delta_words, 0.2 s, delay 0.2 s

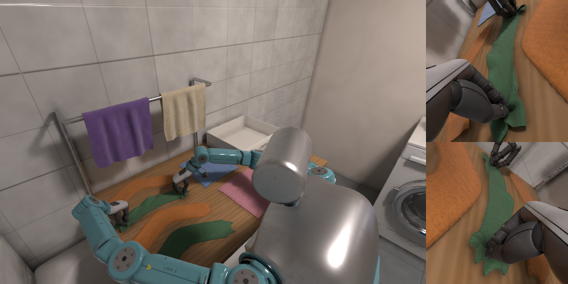R -163 745 766, -2 100 0, -98 -2 -22, 0, tips 14 39 125, 19 51 126, 4 52 126. L -384 745 595, 1 100 2, -30 2 -95, 0, tips 13 -38 125, 20 -49 125, 4 -49 125. Base. Camera 762, -1 51 86, 100 1 0

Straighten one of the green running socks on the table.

R left 2 up 4 tipaway 0 open 1t504524491i500484493m501492496 L right 1 up 5 away 1 tipaway 0t504476490i500515494m500504497
